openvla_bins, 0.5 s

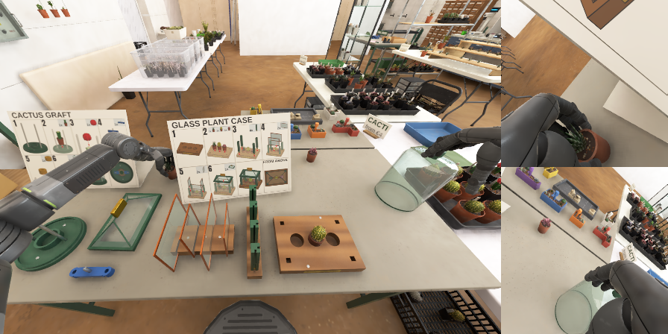R 463 5 391, 0 72 69, -1 -69 72, 96, tips 15 -12 123, 21 106 124, 4 106 125, -13 107 122, -28 104 102. L -335 12 695, -1 72 69, -32 65 -68, 35, tips 15 -22 124, 22 -71 125, 4 -72 125, -12 -66 122, -28 -68 109. Base. Head -1 40. Camera 536, 0 -72 -69

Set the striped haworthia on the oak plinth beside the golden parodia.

128 128 128 128 128 128 255 128 128 128 128 128 128 128 128 128 128 128 128 128 128 128 128 76 78 128 128 128 52 128 129 128 128 129 129 128 129 128 128 129 128 128 128 128 128 128 128 128 128
